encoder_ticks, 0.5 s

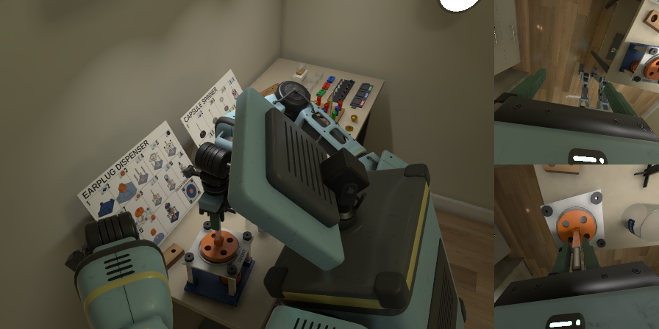R joints 139 25 -96 109 -70 87 77, 425 -65 244, 1 0 -100, 10 -100 0, 23. L joints 12 135 35 113 135 -84 41, 398 291 356, 0 -1 -100, 0 -100 1, 110. Torso joints 408. Base. Camera 41 583 1048, 33 -70 -63, -91 -43 1
3632,2331,953,3287,1254,3038,2921,23,2180,3580,2447,3331,3582,1088,2510,110,408,0,0,2048

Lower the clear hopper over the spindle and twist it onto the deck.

3647,2330,967,3275,1272,3055,2915,24,2181,3580,2447,3332,3581,1088,2510,110,408,0,0,2048
